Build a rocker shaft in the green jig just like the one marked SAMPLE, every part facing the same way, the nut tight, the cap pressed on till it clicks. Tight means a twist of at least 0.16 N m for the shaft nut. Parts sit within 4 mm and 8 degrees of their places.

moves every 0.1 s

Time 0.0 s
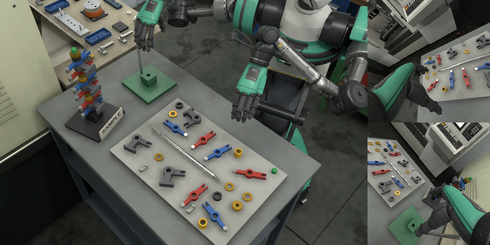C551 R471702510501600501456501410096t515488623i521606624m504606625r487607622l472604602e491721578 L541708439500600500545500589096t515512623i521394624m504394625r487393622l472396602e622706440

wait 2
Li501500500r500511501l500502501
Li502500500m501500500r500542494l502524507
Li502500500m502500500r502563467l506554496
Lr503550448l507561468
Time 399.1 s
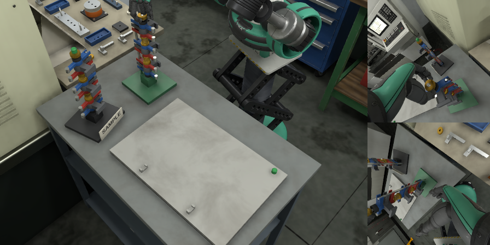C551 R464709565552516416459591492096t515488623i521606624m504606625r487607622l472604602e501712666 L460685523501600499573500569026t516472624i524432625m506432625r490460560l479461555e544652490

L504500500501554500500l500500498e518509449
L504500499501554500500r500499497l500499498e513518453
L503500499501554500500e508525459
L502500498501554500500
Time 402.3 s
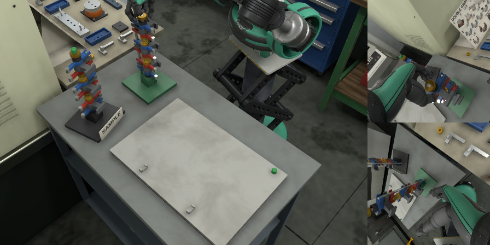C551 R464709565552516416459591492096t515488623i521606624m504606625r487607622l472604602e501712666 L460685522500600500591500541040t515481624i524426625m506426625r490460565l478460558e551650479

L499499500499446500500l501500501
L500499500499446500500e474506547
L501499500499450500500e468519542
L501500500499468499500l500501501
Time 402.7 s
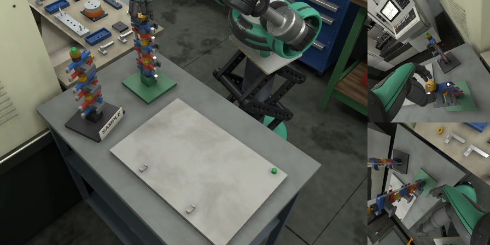C551 R464709565552516416459591492096t515488623i521606624m504606625r487607622l472604602e501712666 L460684522500600500541500591040t515481624i524426625m506426625r490459566l479460559e542651497

L501501500499487499500
hold
hold
L501500500500500499500
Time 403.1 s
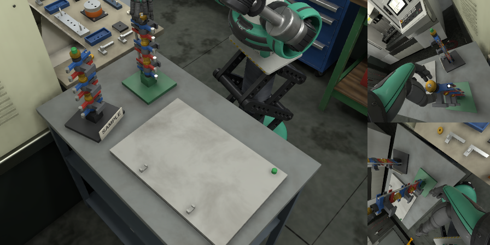C551 R464709565552516416459591492096t515488623i521606624m504606625r487607622l472604602e501712666 L460684522500600499536501593040t515481624i524426625m506426625r490459566l479461560e539653500

hold
Lt500495500i500504500m500505500
hold
Lt499495500i500504500m500505500
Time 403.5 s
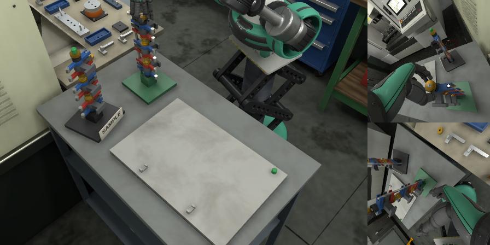C551 R464709565552516416459591492096t515488623i521606624m504606625r487607622l472604602e501712666 L460684522501600499536500593032t516477624i524430625m506430625r490459566l479461560e539653501

Lt499496500i500504500m500505500
Lt500496500i500504500m500502500
Lt500501500i500504500m500500499
Lt500496499i499501500m500503499
Lt501488497i499503499m500507498r500500498l500499498
L501500501t501484496i499505498m500508498r500500497l501500497
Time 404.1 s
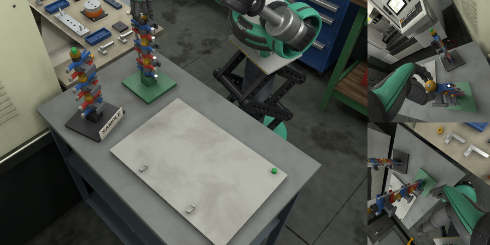C551 R464709565552516416459591492096t515488623i521606624m504606625r487607622l472604602e501712666 L460684522501600499536500593028t515476624i524433625m506432625r490459565l478461559e539653501

L501500503l501499497
L502500503500511500500i499506499r500500497l501499497
L503500504501532500500r500500497
L504500503501548500500t501485496i499508498m500509497l500500498e520496449
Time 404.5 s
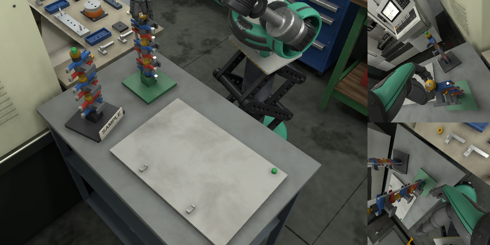C551 R464709565552516416459591492096t515488623i521606624m504606625r487607622l472604602e501712666 L460685523501600499546501589027t516473624i524432625m506432625r490459562l479460556e541652495

L504500501501554500500t500484496i499510497m500511496r500500497l500500498e521503446
L504500500501554500500t500483495i499511497m500512496l500500498e517512449
L503500500501554500500r500499497l500499498e513521453
L503500500501554500500l500499498
